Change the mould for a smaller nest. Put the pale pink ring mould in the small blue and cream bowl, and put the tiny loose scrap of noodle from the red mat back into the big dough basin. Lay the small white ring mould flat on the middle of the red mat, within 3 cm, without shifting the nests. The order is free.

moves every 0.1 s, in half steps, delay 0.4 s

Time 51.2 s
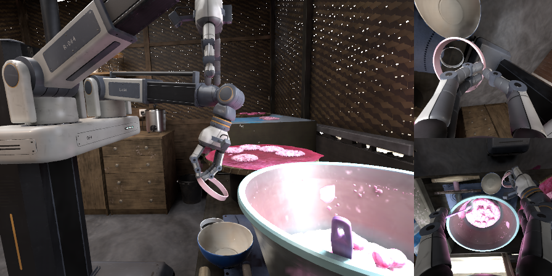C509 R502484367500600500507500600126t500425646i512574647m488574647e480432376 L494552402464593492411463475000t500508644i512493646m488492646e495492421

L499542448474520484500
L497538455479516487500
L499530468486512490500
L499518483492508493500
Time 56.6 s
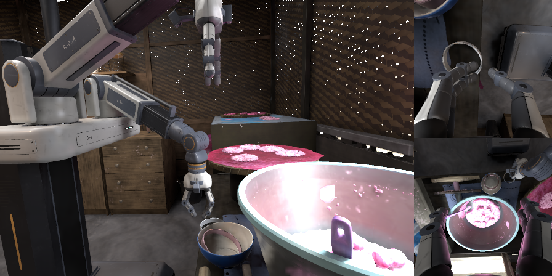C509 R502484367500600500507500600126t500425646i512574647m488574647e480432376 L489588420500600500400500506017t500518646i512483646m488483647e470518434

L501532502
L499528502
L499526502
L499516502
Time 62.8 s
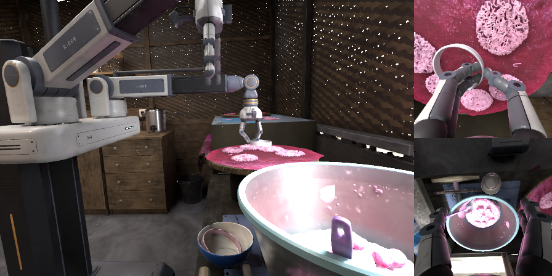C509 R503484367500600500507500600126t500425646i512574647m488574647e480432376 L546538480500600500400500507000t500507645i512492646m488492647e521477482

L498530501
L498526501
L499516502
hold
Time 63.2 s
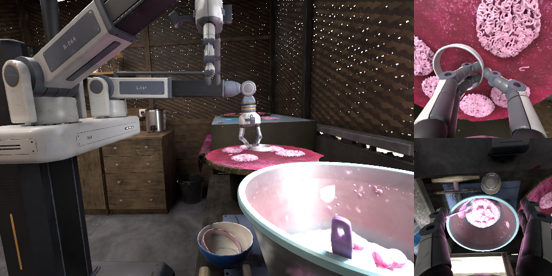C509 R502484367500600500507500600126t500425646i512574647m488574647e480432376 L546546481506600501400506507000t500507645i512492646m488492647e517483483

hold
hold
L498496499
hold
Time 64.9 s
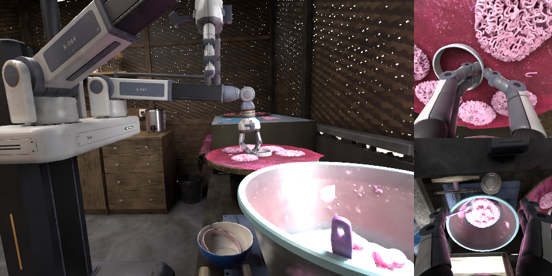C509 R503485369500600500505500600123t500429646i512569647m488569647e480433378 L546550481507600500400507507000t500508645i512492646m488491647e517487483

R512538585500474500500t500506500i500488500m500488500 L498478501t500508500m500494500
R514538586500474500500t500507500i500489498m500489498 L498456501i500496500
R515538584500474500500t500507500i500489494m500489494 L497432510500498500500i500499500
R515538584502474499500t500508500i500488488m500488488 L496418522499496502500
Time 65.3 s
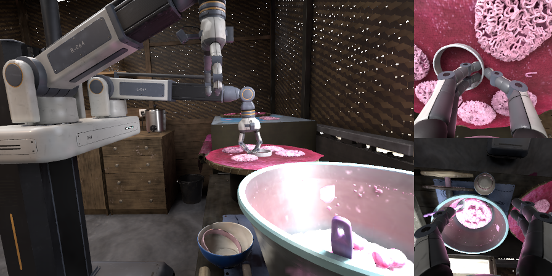C509 R505492383500600500491500600097t500441646i512555647m488555647e482439391 L546550481507600500400507507006t500511645i512488646m488488647e517487483

R513538583502476499500t500508499i500488486m500488486 L490412541499492502500
R512538585501476498500t500509495i500489489m500489489 L488412555499490504500
R512538585500474500500t500509491i500490494m500490494 L485412564499488504500
R514540586500474500500t500510488i500490498m500490498 L484414566499488504500
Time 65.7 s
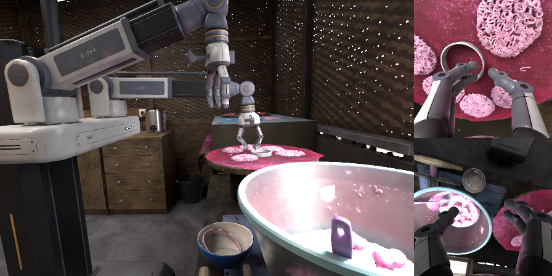C509 R508499398500600499475500597079t500448646i512543645m488543645e484445401 L546542481507600500400507507018t500518645i512483646m488483647e517481483

R515540584502476499500t500512488i500495500m500495500 L484416566501486504500
R513538583502476499500t500510492i500495500m500495500 L484416566501486504500
R513538583500476500500t500508496 L487414565501488504500
R515538584500474500500t500506499 L487414565499488504500
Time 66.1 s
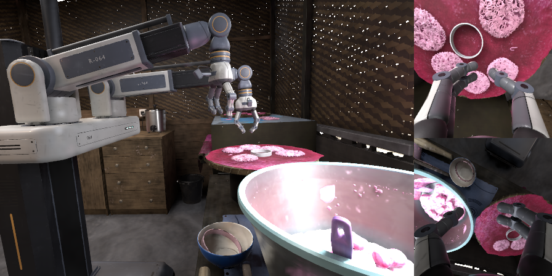C509 R512509418500600500456500590051t500460640i512528631m488528631e487453419 L543522493505600500400505499018t500518645i512483646m488483647e515462495

R515540584501474498500t500505500 L487418563499488504500
R513538583502476499500t500504500 L487424559501488502500
R513540583502476501500t500505498i500498499m500498499 L488440547501492502500
R515538584500474500500t500503500i500499500m500499500 L490458533501494502500
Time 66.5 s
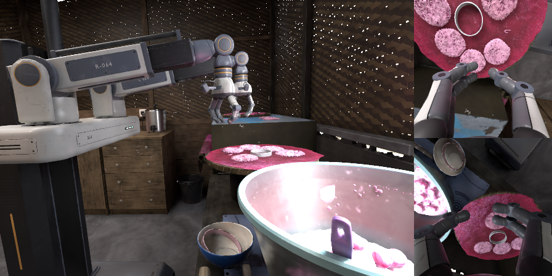C509 R515517435500600499441500581033t500472630i512522631m488522631e490460433 L541506507502600500401502490018t500518645i512483646m488483647e515448506

R515540584501474498500t500502499i500497499m500497499 L495476517
R513540583501476498500t500500501i500501500m500501500
R511544581502476499500
R512546579502476501500
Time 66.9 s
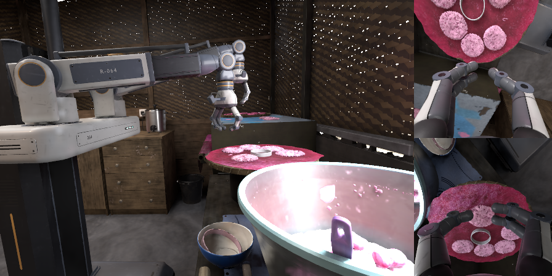C509 R518526452499600500428500569026t500477629i512521630m488521630e494467447 L538492518500600500402500483018t500518645i512483646m488483647e514438515

R512546572502478501500
R510544564501482498500
R507536548501486498500
R505526531501490498500
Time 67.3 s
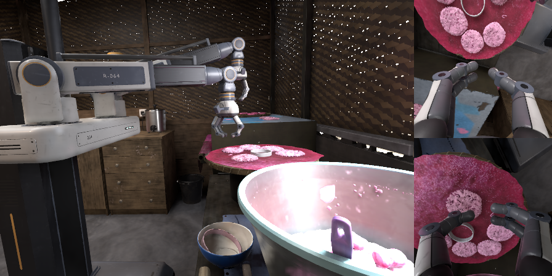C509 R521535469500600500417500555026t500478630i512521630m488521630e498475461 L538490519500600500402500482018t500518645i512483646m488483647e515437515

R502512515
R499502504
hold
hold
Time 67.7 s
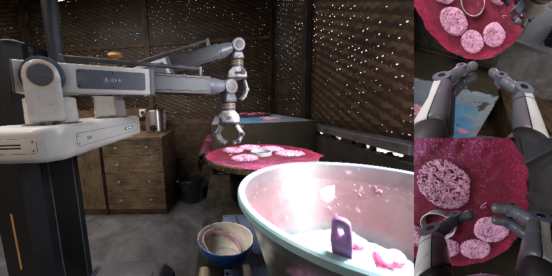C509 R523544481500600500411500545026t500478630i512521630m488521630e500481471 L538490519500600500402500482018t500518645i512483646m488483647e515437515

hold
hold
hold
R496494499 L497496497
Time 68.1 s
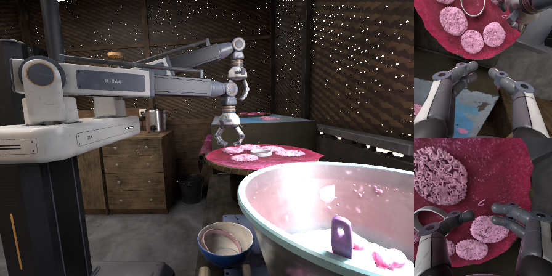C509 R524546483500600500410500544026t500478630i512521630m488521630e500482471 L538490519500600500402500482018t500518645i512483646m488483647e515437515

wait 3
R498514499
R498532499499498502500
R498538499
R498532499
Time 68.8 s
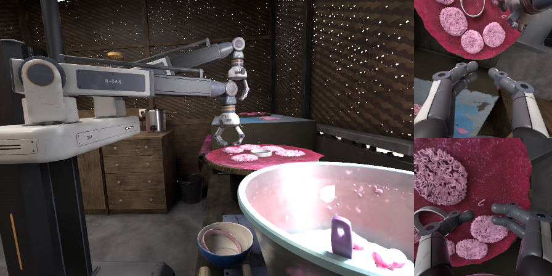C509 R523545483500600500410500544026t500478630i512521630m488521630e500482471 L538490519500600500402500482018t500518645i512483646m488483647e515437515

R498526499
R498522499
R498512499
hold
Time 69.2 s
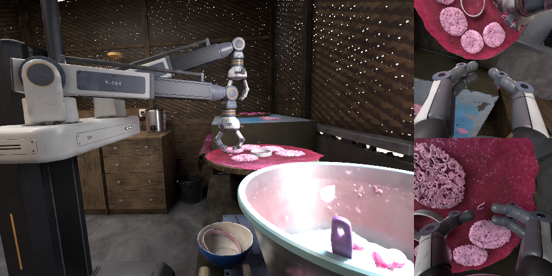C509 R523551483499600500410500543026t500478630i512521630m488521630e501486472 L538490519500600500402500482018t500518645i512483646m488483647e515437515

hold
R499498498
R499500498
hold
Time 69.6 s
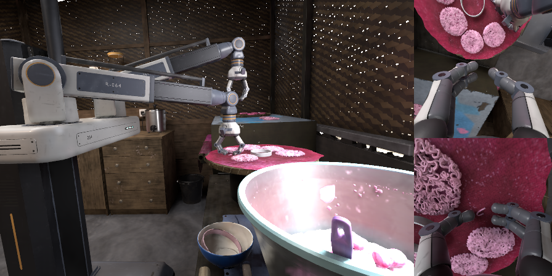C509 R523556483499600500410500543026t500478630i512521630m488521630e501490472 L538490519500600500402500482018t500518645i512483646m488483647e515437515

hold
R498498499
hold
hold
hold
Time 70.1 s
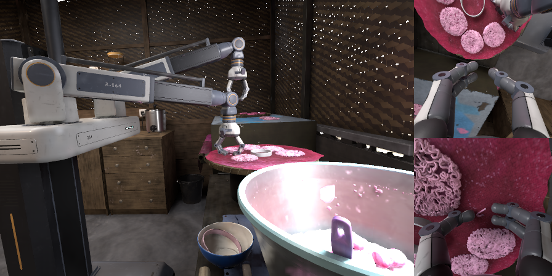C509 R523556482500600500410500543026t500478630i512521630m488521630e501491471 L538490519500600500402500482018t500518645i512483646m488483647e515437515

R498500499
R498502499
hold
hold
R498498499m500500501
R498496499i500500501
R500496500
R501496502
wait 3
Rt500504500i500495500m500495500
Rt500505500
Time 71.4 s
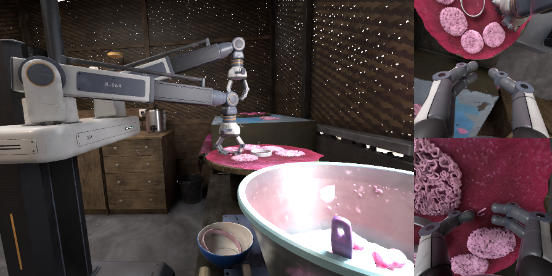C509 R524556483499600500410500543026t500478630i512521631m488521631e501491472 L538490519500600500402500482018t500518645i512483646m488483647e515437515

Ri500494500m500495500
Rt500503500i500494500m500494500
Rt500503500i500494500m500495500
Ri500494500m500495500
Rt500503500i500494500m500494500
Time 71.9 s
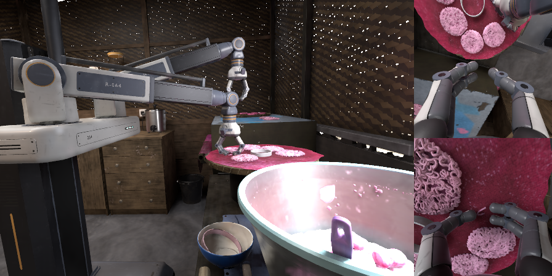C509 R524556483500600500410500543018t500482630i512517631m488517631e501491472 L538490519500600500402500482018t500518645i512483646m488483647e515437515

Rt500504500i500494500m500495500
Rt500504500i500494500m500494500
Rt500505499i500494499m500494499
Rt500505499i500494499m500494499
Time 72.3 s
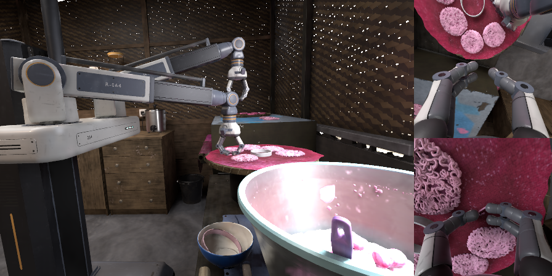C509 R524556483500600500410500543010t500484630i512511631m488512631e501491472 L538490519500600500402500482018t500518645i512483646m488483647e515437515

Rt500505500i500494500m500495500
Rt500504500i500496500m500495500
Rt500504500
Rt500505500
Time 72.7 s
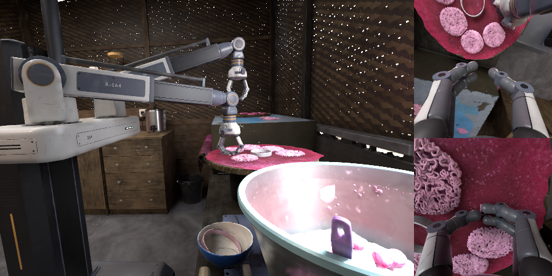C509 R524556483500600500410500543000t500490629i512504631m488505630e501491472 L538490519500600500402500482018t500518645i512483646m488483647e515437515

hold
Rt500505499
Rt500502498i500497499m500497499
Rt500504496i500496497m500496497
hold
Rt500504497
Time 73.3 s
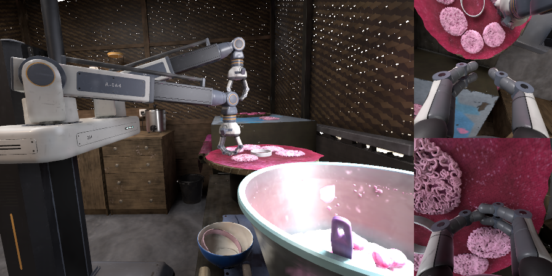C509 R524556483499600500410500543000t500494630i512501631m488501631e501490472 L538490519500600500402500482018t500518645i512483646m488483647e515437515

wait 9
R498490499
R498484499
R499474498
R499468498
R498466499
R498470499
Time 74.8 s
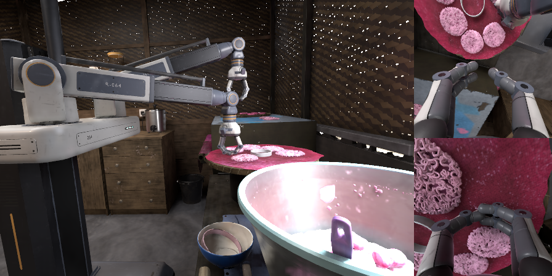C509 R524555483500600500410500543000t500495630i512501631m488501631e501489472 L538490519500600500402500482018t500518645i512483646m488483647e515437515

R498480499
hold
hold
hold
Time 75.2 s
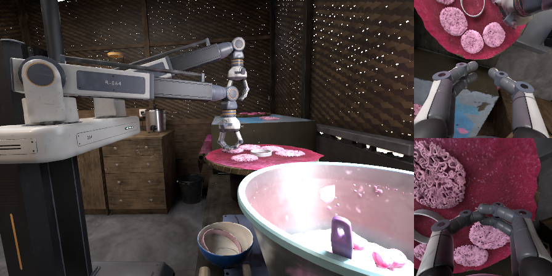C509 R524549483500600500410500543000t500495630i512501631m488501631e501486472 L538490519500600500402500482018t500518645i512483646m488483647e515437515

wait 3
R502492478502504501500
R507486454502508499500
R514482425502512499500
R517482407502514499500
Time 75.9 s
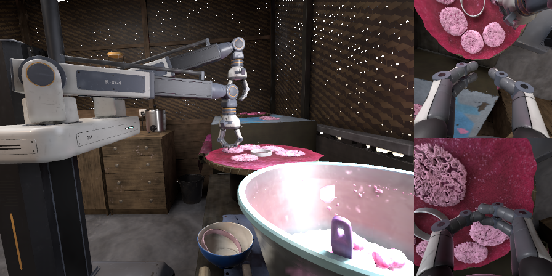C509 R524548483500600500410500543000t500495630i512501631m488501631e501484472 L538490519500600500402500482018t500518645i512483646m488483647e515437515

R521484394502516499500
R524486390502518499500
R529488390502518499500
R531490390502518501500
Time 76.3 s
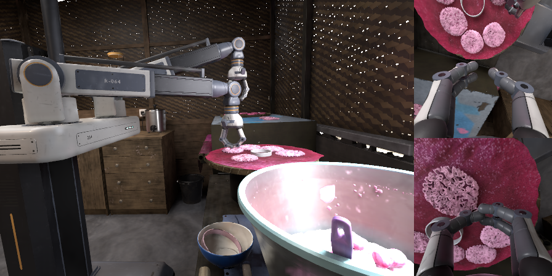C509 R526545470500600502413499550000t500495630i512501631m488501631e503482459 L538490519500600500402500482018t500518645i512483646m488483647e515437515

R534490393502518501500
R536490394502518501500
R538490394500518500500
R542490396500518500500
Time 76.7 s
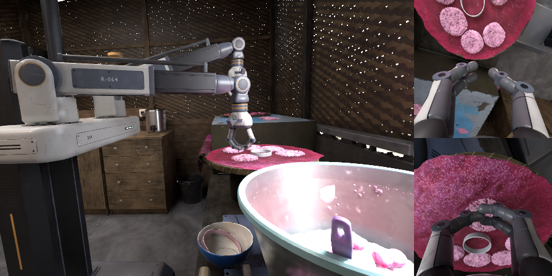C509 R532543447501600504420498560000t500495630i512501631m488501631e507480440 L538490519500600500402500482018t500518645i512483646m488483647e515437515

R544492396500518500500
R545494397500520500500
R545500397498520499500
R546510401499522498500
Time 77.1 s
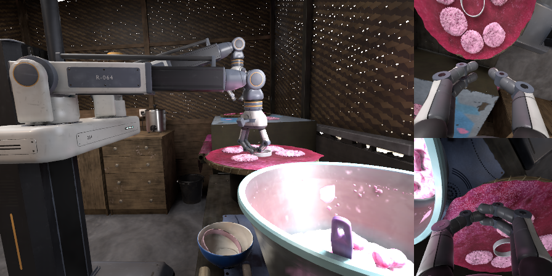C509 R541542426501600505429497570000t500495630i512501631m488501631e515479421 L538490519500600500402500482018t500518645i512483646m488483647e515437515

R543528404497522495500
R537546411496522493500
R527568423495522490500
R519582435496522486500
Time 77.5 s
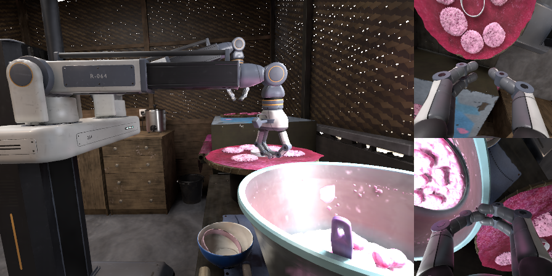C509 R549542407501600505438497578000t500495630i512501631m488501631e522479408 L538490519500600500402500482018t500518645i512483646m488483647e515437515

R512592445494520484500
R507596450495520482500
R502596452495518482500
R501588454496516480500
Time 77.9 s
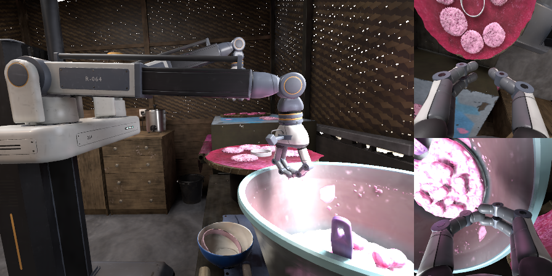C509 R557556389508600502452502588000t500495630i512501631m488501631e527491391 L538490519500600500402500482018t500518645i512483646m488483647e515437515

R500570465497512482500
R499548475498510487500
R498524487
hold
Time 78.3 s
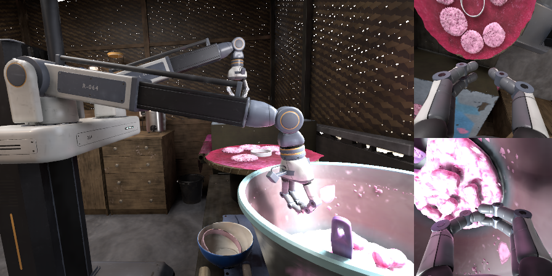C509 R559576378520598497465510593000t500495630i512501631m488501631e522509385 L538490519500600500402500482018t500518645i512483646m488483647e514437515

hold
hold
hold
hold
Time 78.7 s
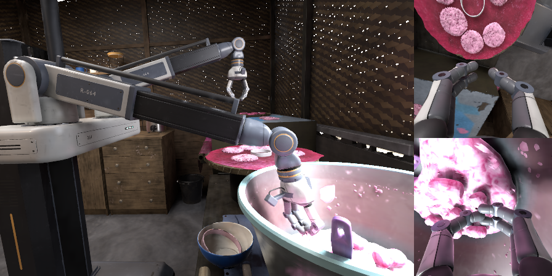C509 R559583375525597495470513594000t500495630i512501631m488501631e519515383 L538490519500600500402500482018t500518645i512483646m488483647e515437515

R499498502
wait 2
R498496501
hold
Rt500503498
Rt500499499i500503500m500502500
Rt500489501i500513500m500512500
Rt500484501i500519500m500518500
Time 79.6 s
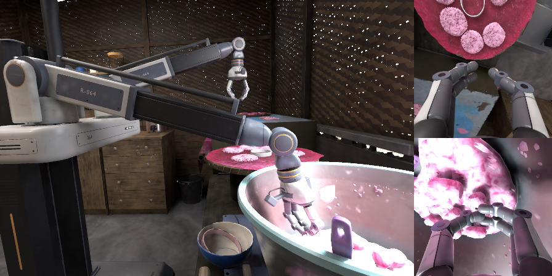C509 R559583375525597495470513594000t500495630i512501631m488501631e520515384 L538490519500600500402500482018t500518645i512483646m488483647e515437515

Rt500485502i500516500
Rt500491500i500511500m500512500
hold
Rt500499499
hold
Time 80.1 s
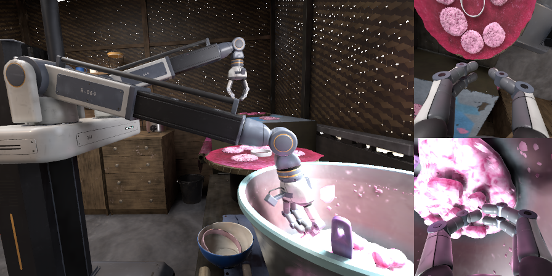C509 R559583375525597495470513594012t500484630i512513630m488512631e520515384 L538490519500600500402500482018t500518645i512483646m488483647e515437515

hold
hold
hold
hold
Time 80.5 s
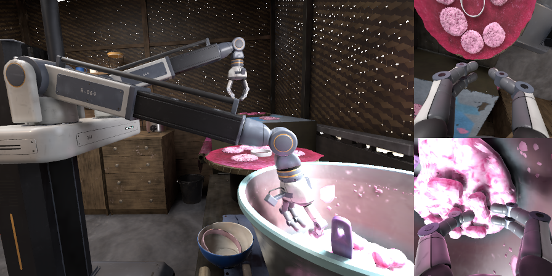C509 R559583375525597495470513594026t500478630i512520630m488521631e520515384 L538490519500600500402500482018t500518645i512483646m488483647e515437515

hold
hold
hold
hold
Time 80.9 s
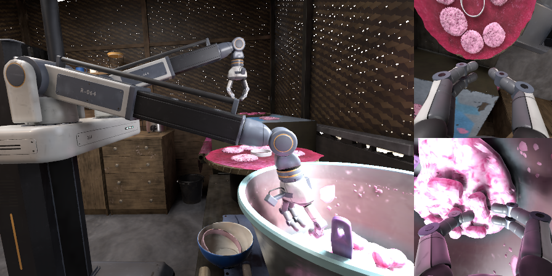C509 R559583375525597495470513594026t500478630i512521630m488521631e520515384 L538490519500600500402500482018t500518645i512483646m488483647e515437515

hold
hold
hold
hold
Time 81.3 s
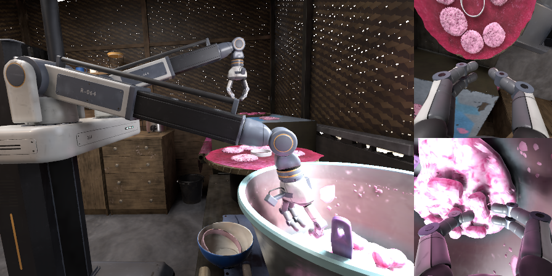C509 R559583375525597495470513594026t500478630i512521630m488521631e520515384 L538490519500600500402500482018t500518645i512483646m488483647e515437515

R501478496502500501500t500493500i500507500m500507500
R504454493t500487503i500516506m500515506
R504424493501500502500t500484510i500521515m500521515
R501406496t500483514
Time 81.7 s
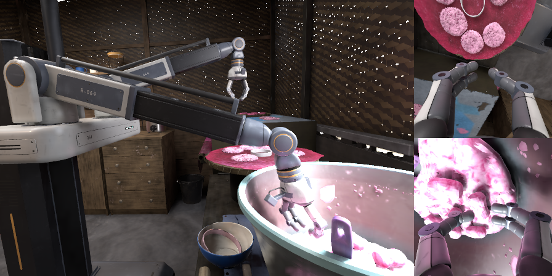C509 R559583375525597495470513594026t500478630i512521630m488521631e520515384 L538490519500600500402500482018t500518645i512483646m488483647e515437515

R500394500501500504500
R498392501
R497390503
R495390503499500502500
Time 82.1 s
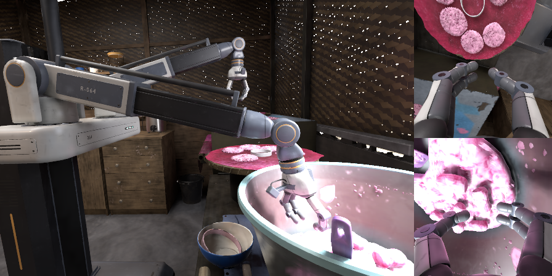C509 R560572374524597496469512594056t500465636i512538640m488538641e521504382 L538490519500600500402500482018t500518645i512483646m488483647e515437515

R494394505499500504500
R495402503
R497420503501500502500
R498442501
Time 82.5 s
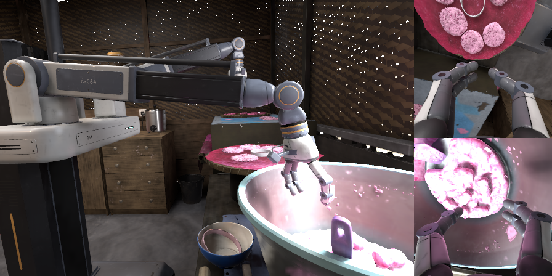C509 R559551375523597496469511594070t500455645i512543645m488543645e521485383 L538490519500600500402500482018t500518645i512483646m488483647e515437515

R498470501
hold
hold
hold
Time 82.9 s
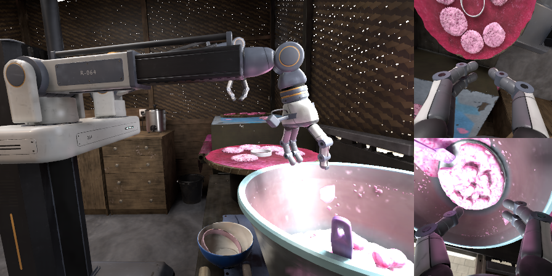C509 R559533375520598496469510595070t500456644i512543645m488543645e521471383 L538490519500600500402500482018t500518645i512483646m488483647e515437515

hold
hold
R498496499
hold
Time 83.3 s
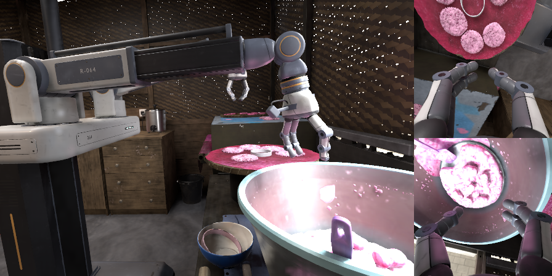C509 R559531375520598496469510595070t500456644i512543645m488543645e521470383 L538490519500600500402500482018t500518645i512483646m488483647e515437515

hold
hold
hold
hold
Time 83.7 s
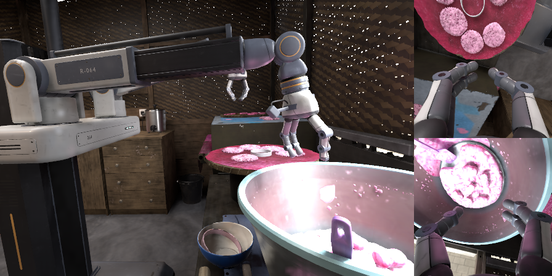C509 R559531375520598496469510595070t500456644i512543645m488543645e521470383 L538490519500600500402500482018t500518645i512483646m488483647e515437515

hold
hold
hold
hold
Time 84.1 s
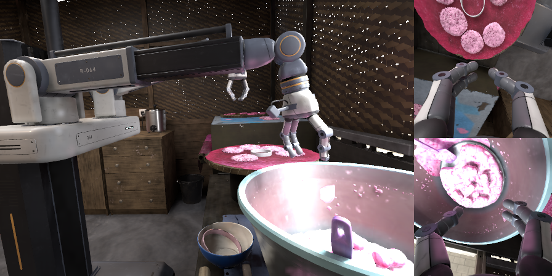C509 R559531375520598496469510595070t500456644i512543645m488543645e521470383 L538490519500600500402500482018t500518645i512483646m488483647e515437515

hold
hold
hold
hold
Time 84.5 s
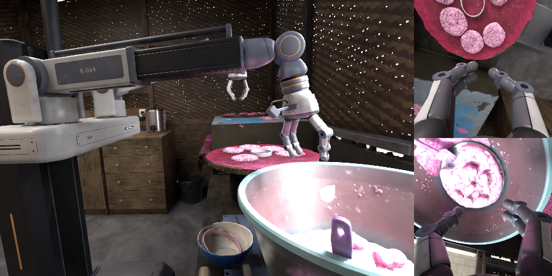C509 R559531375520598496469510595070t500456644i512543645m488543645e521470383 L538490519500600500402500482018t500518645i512483646m488483647e515437515

hold
hold
hold
hold
